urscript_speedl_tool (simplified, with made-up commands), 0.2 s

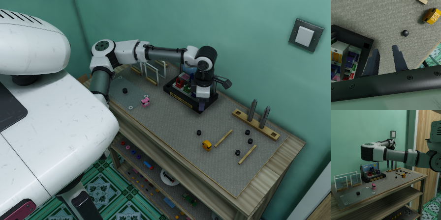R 111 828 752, 0 100 0, -13 0 -99, 28. Base. Camera 946, -3 75 66, 100 4 0

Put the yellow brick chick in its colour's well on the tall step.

speedl(in_tool([0.077, 0.255, 0.062, -0.02, 0.00, 1.42]), a=5)
rq_move(189)
set_base([0.000, 0.000, 0.00])
